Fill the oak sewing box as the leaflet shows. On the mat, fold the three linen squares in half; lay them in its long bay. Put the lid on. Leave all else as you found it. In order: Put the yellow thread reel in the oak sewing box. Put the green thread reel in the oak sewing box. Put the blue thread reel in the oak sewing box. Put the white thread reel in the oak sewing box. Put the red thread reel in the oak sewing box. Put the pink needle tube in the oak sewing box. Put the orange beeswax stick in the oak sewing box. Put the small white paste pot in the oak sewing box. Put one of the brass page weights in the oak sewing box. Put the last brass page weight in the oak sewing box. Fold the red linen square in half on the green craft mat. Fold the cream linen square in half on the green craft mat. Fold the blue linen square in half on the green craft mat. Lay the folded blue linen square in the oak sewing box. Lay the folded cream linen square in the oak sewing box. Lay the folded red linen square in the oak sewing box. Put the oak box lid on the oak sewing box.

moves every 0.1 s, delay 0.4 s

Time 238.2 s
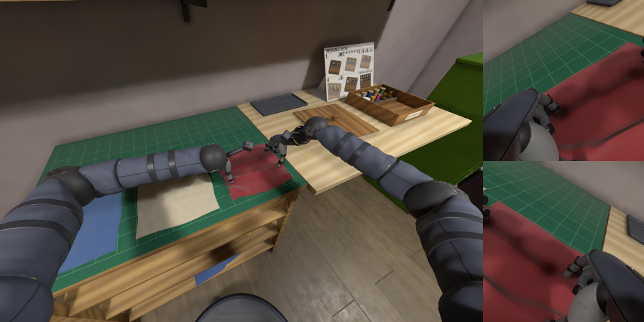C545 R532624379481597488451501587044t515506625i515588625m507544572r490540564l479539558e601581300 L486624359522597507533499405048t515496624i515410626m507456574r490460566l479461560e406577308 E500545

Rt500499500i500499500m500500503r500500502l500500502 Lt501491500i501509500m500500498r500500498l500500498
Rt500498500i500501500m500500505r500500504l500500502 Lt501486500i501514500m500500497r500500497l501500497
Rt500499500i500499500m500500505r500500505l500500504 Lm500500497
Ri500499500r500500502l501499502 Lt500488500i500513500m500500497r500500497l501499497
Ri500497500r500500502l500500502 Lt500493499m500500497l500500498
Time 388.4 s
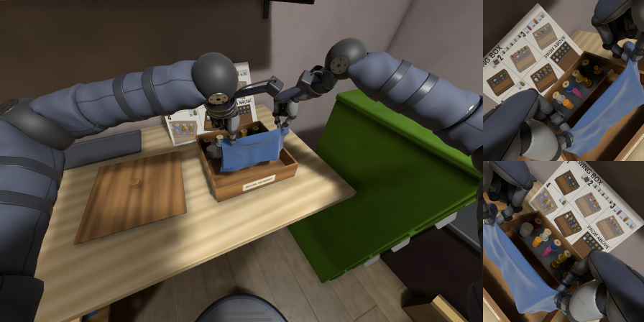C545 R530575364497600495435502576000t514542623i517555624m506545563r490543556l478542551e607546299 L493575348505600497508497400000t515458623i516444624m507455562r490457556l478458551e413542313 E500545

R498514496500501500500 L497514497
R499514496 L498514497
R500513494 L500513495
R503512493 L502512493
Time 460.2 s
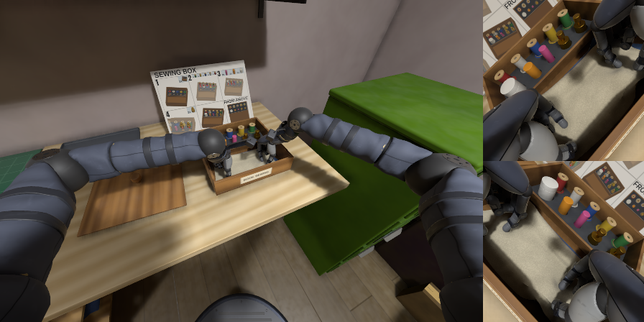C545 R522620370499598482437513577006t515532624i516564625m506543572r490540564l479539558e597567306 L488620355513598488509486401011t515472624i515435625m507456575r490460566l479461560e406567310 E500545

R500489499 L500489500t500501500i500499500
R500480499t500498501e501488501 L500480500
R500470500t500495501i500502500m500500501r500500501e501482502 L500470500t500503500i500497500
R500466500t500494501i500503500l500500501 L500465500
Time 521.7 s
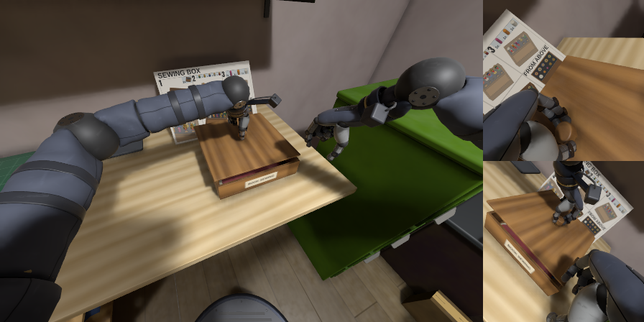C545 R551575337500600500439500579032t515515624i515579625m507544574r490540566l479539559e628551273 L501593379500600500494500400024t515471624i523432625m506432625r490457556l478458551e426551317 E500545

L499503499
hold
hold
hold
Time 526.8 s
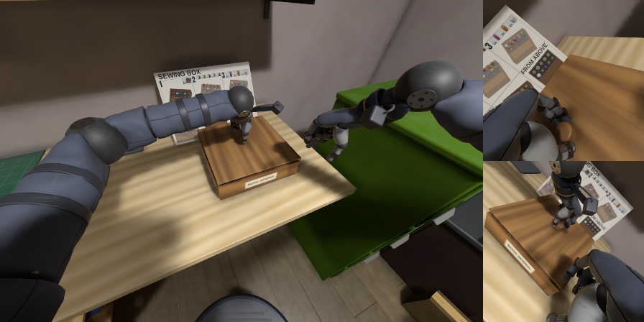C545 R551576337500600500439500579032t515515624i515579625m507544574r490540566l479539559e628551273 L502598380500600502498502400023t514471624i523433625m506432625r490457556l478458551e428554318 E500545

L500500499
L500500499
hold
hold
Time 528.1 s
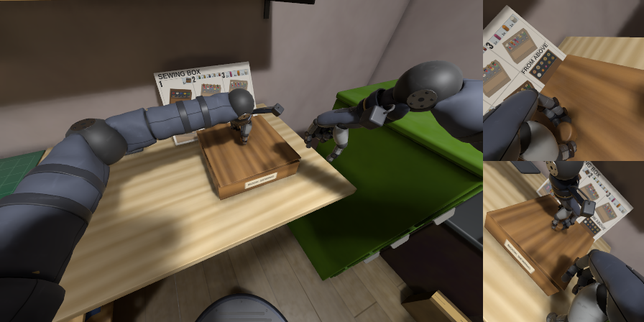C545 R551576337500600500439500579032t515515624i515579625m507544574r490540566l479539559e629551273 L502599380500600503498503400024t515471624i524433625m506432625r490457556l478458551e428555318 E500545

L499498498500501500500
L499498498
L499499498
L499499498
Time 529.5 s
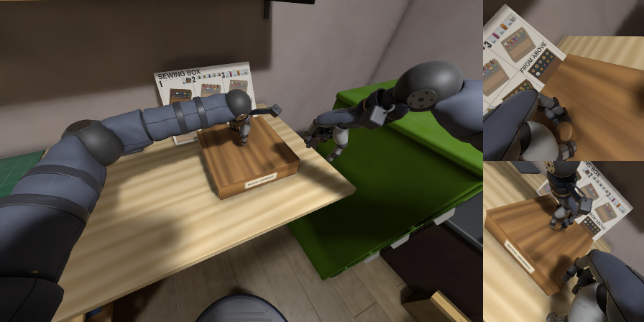C545 R551577337500600500439500579032t515515624i515579625m507544574r490540566l479539559e628551273 L501600378501600502496502400023t515471624i524433625m506432625r490457556l478458551e426555317 E500545

hold
L500500499499500500500
hold
L500500500
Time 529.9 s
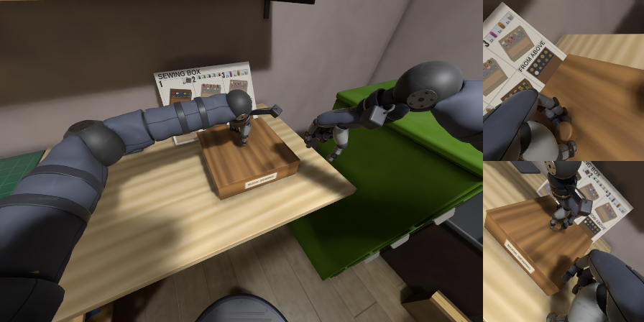C545 R551577337500600500439500579032t515515624i515579625m507544574r490540566l479539559e628551273 L501600379500600501496501400023t515471624i524432625m506432625r490457556l478458551e427555318 E500545

L500500500
L500500500
hold
hold
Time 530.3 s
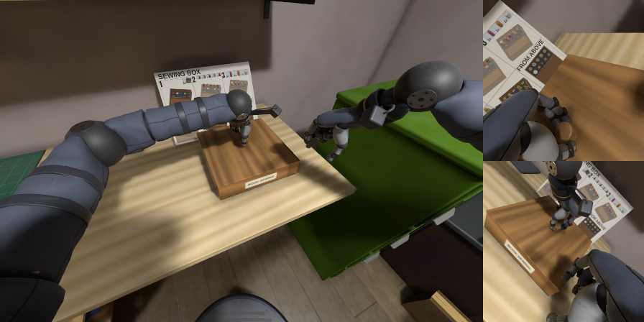C545 R551577337500600500439500579032t515515624i515579625m507544574r490540566l479539559e628551273 L502601379500600500496500400023t515471624i524433625m506432625r490457556l478458551e427556318 E500545

L500499501
Lt505474490i498514496
L500499501
L500499501
hold
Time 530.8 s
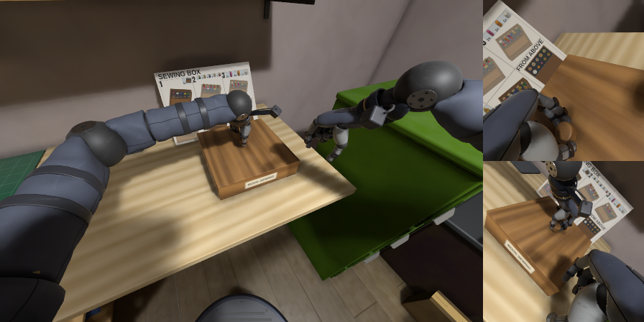C545 R551576337500600500439500579032t515515624i515579625m507544574r490540566l479539559e629551273 L502601379500600500496500400023t515471624i524433625m506432625r490457556l478458551e428556318 E500545

hold
hold
L500500500t502486496i499507498m500506498
Lt500501500i500501500m500501500
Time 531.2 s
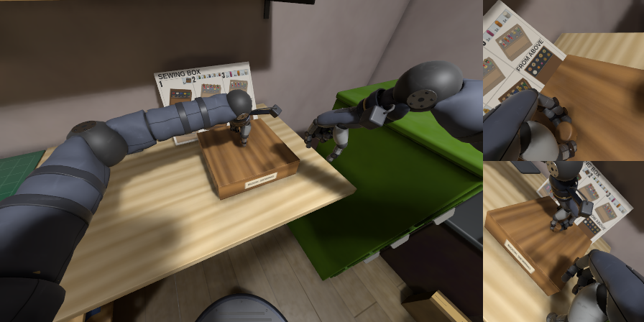C545 R551576337500600500439500579032t515515624i515579625m507544574r490540566l479539559e629551273 L502601380500600500496500400025t516472624i524432625m506432625r490457556l478458551e428556318 E500545

Lt500501500i500498500m500499500
Lt500502500i500497500m500497500
Lt500503500i500496500m500496500
Lt500509500i500493500m500492500r500501502l500501501
Lt500515500i500488500m500487500r501504503l501503503
Li500491500m500491500r500501505l500501504
Lr500501504l501501503
Lr500499505l500499504
Li500499500r500501505l501501504
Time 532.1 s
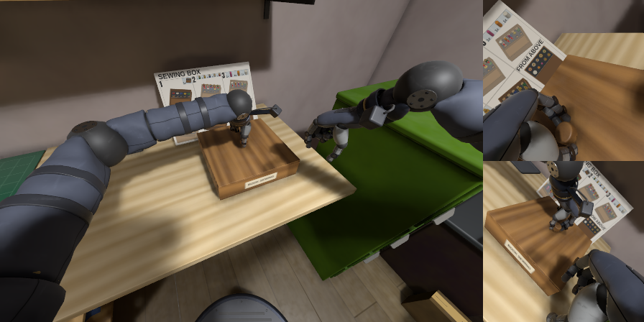C545 R551576337500600500439500579032t515515624i515579625m507544574r490540566l479539559e629551273 L502601380500600500496500400034t515476624i524427625m506427625r490457556l478458551e428556318 E500545

Ll501501504
L500498500t500502500i500497500m500497500r500500502
L500497500r500500501l500500501
L500496500t500504500i500495500m500495500
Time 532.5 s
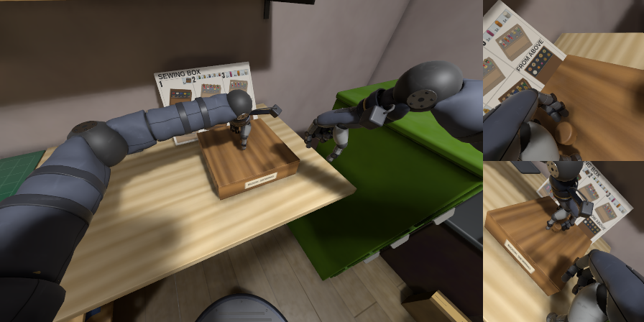C545 R551576337500600500439500579032t515515624i515579625m507544574r490540566l479539559e628551273 L502601380500600500496500400056t515489624i524419625m506418625r490459562l478460555e428556318 E500545

L500496500
L500491500t500506500i500495500m500495500
L500483499
L500476499t500506500i500495500m500494500
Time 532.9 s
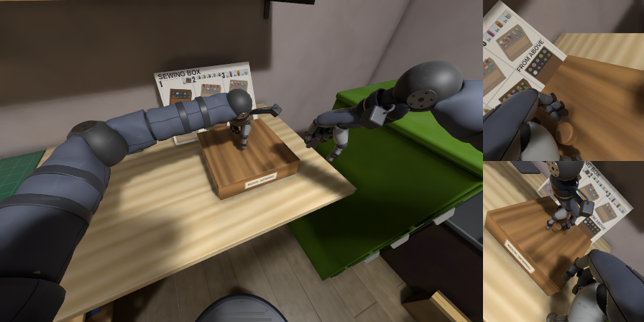C545 R551576337500600500439500579032t515515624i515579625m507544574r490540566l479539559e628551273 L502601380500600500496500400059t515490624i524416625m506416625r490460566l479461559e428556318 E500545

L500475500i500496500m500496500e502483500
L495477493500499500500t500506500i500494500m500495500e494484498
L488481480
L482483471500498500500t500506500i500495500m500495500
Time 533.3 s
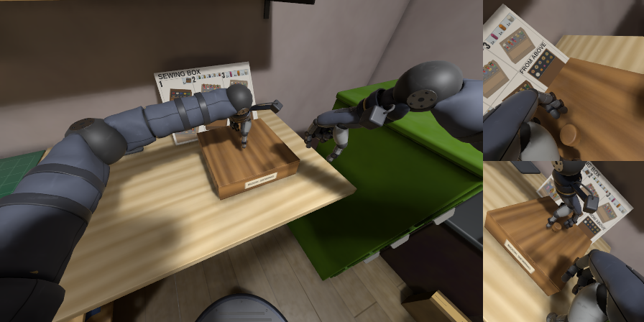C545 R551576337500600500439500579032t515515624i515579625m507544574r490540566l479539559e629551273 L502597380500600500496500400070t515496624i524411625m506411625r490460566l478461559e428554318 E500545

L480484468
L480484468499498500500t500505500i500495500m500494500
L481484468499498500500
L480487468499498501500t500503500i500497500m500496500
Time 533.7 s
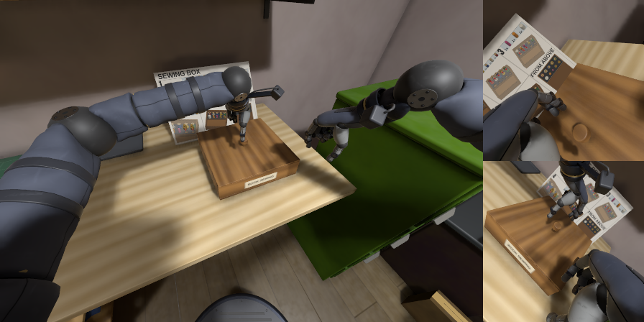C545 R551576337499600500439500579032t515515624i515579625m507544574r490540566l479539559e628551273 L499587376500600500497500400082t515502624i524404626m506405625r490460566l478461559e425548317 E500545

L478492467499497501500e475493489
L476496466t500501499i500498499m500498500
L476498466499498500500t500501500
L476498466499497500500t500502499m500498500
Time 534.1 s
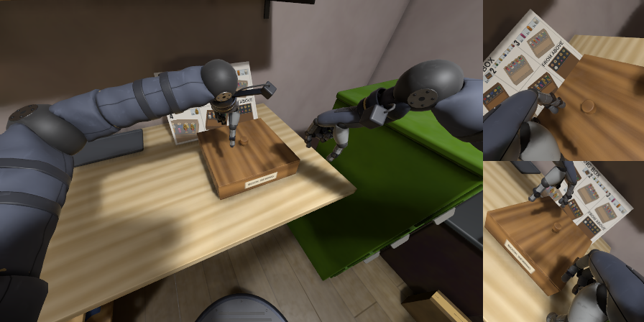C545 R551576337499600500439500579032t515515624i515579625m507544574r490540566l479539559e628551273 L490579360501600500500500400095t515508624i524398625m506398625r490460566l478461559e411545313 E500545

L476497466i500496499
L476497466500498500500t500502499i500495498m500498500
L476497466500497500500t500502500m500498500
L481498474e483496486
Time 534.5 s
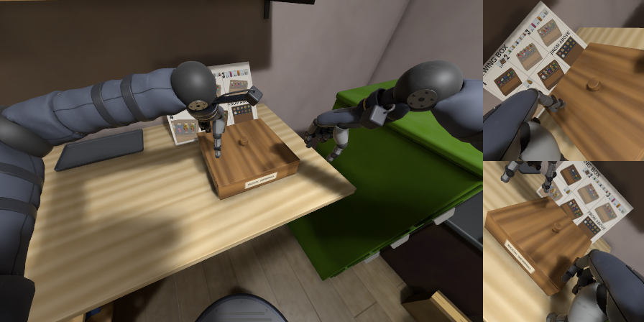C545 R551576337499600500439500579032t515515624i515579625m507544574r490540566l479539559e629551273 L481578348500600500503500400096t515509624i524399626m507396625r490460566l478461559e403544309 E500545

L491499487i500496499
hold
hold
hold
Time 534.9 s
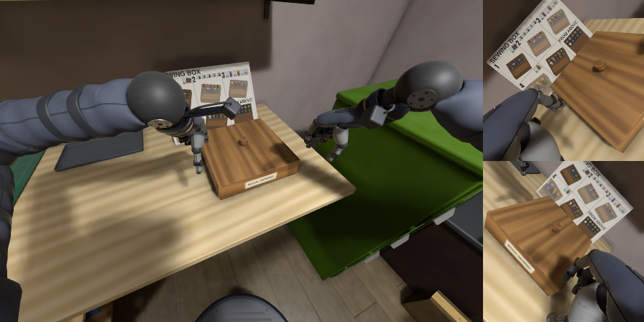C545 R551576337499600500439500579032t515515624i515579625m507544574r490540566l479539559e629551273 L471576334501600501507501400096t515512623i524398626m507394625r490460566l478461559e393544302 E500545

hold
hold
hold
hold
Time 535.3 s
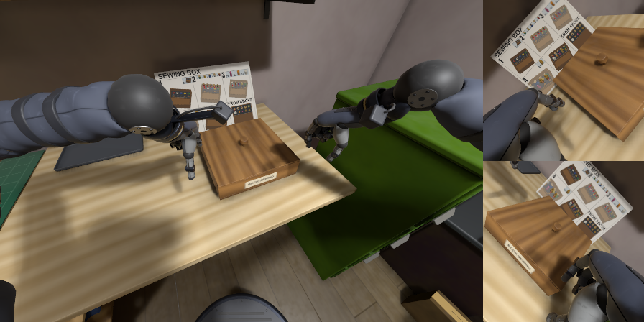C545 R551576337500600500439500579032t515515624i515579625m507544574r490540566l479539559e628551273 L469576330500600501508501400096t515513623i524396625m507394625r490460566l478461559e391542300 E500545

hold
hold
hold
hold
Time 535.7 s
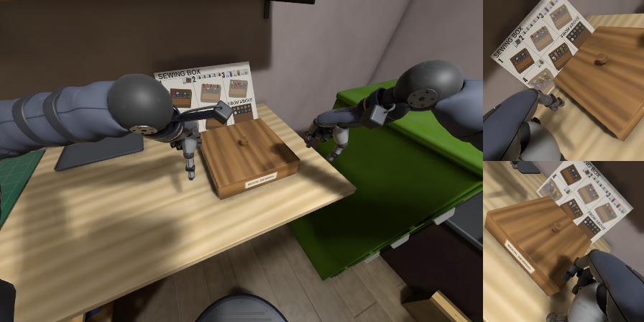C545 R551576337500600500439500579032t515515624i515579625m507544574r490540566l479539559e629551273 L469576330500600500508500400096t515513623i524395625m507394625r490460566l478461559e391543300 E500545

hold
hold
hold
hold
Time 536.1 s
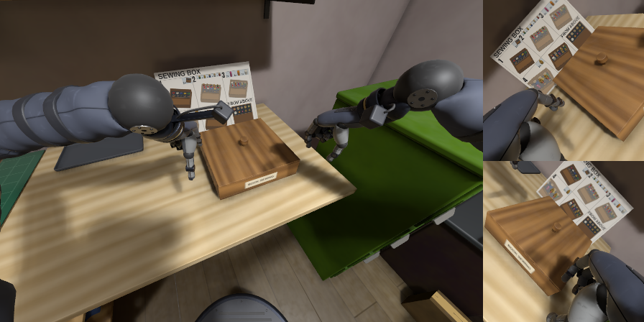C545 R551576337500600500439500579032t515515624i515579625m507544574r490540566l479539559e628551273 L469576330500600500508500400096t515513623i524395625m507394625r490460566l478461559e391543300 E500545

hold
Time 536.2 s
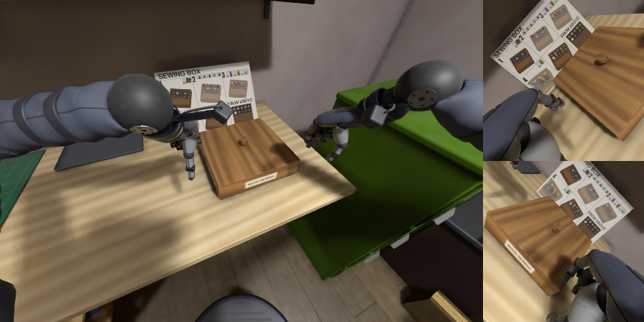C545 R551576337500600500439500579032t515515624i515579625m507544574r490540566l479539559e628551273 L469576330500600500508500400096t515513623i524395625m507394625r490460566l478461559e391543300 E500545

hold
hold
hold
hold
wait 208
done
